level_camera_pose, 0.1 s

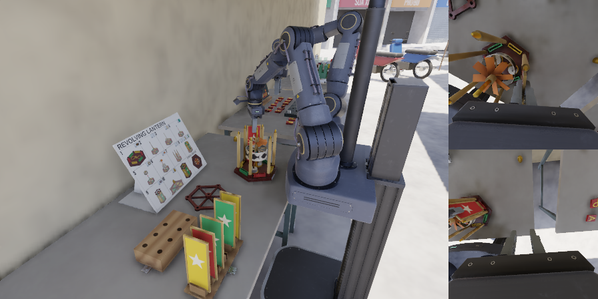R 274 312 1352, 0 100 0, 43 0 90, 28. L 134 450 1161, 0 100 0, -10 0 100, 4. Base. Camera 1460, -1 43 90, 100 2 0
R569578588500600500543500590028 L534612540500600500490500600004 B500500500

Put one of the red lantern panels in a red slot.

R568578588 L533614540500600500490500600000
